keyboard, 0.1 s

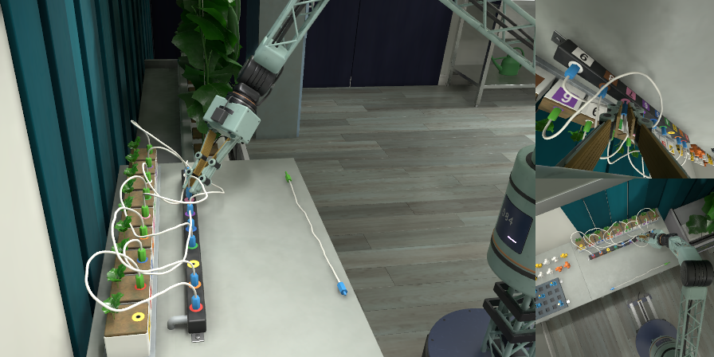R -169 691 1187, -46 73 -51, 76 3 -65, 13. Base. Camera 1583, 2 49 87, 100 -4 0

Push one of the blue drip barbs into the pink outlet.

> f6 l1 x13
